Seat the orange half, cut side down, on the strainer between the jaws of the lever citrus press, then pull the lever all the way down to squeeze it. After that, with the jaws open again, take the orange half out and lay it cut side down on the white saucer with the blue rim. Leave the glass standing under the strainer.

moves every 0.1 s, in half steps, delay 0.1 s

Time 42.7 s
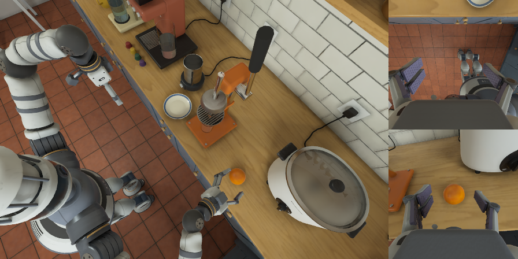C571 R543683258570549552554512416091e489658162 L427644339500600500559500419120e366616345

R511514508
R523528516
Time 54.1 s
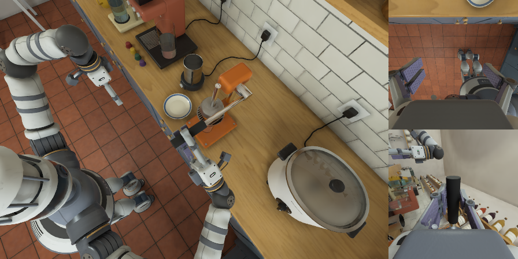C571 R495612286450449570533414461025e497646184 L427644339500600500559500419120e366616345

R503508502501502496500
R503508502
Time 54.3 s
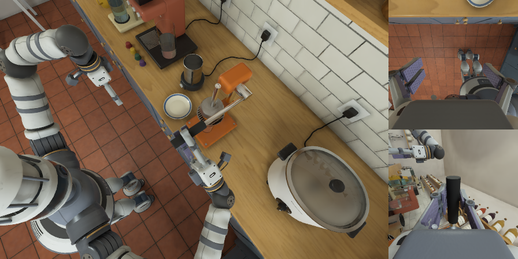C571 R495612286450449570533414461024e497646184 L427644339500600500559500419120e366616345

R503506502500502497500
R503506502500502497500
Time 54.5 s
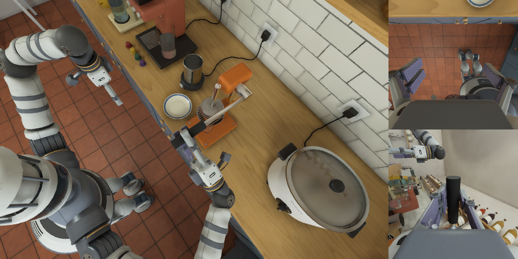C571 R495613286449449569532414460024e497647185 L427644339500600500559500419120e366616345

R503508502501502496500
hold
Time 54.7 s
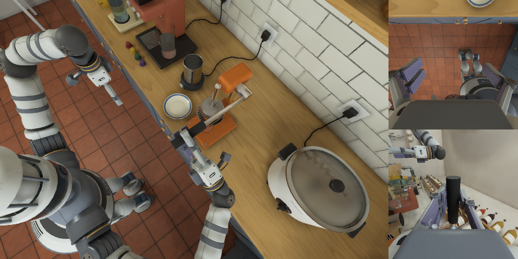C571 R495614286449449569531414460024e497647185 L427644339500600500559500419120e366616345

R503506502500502497500
R503506502500502497500
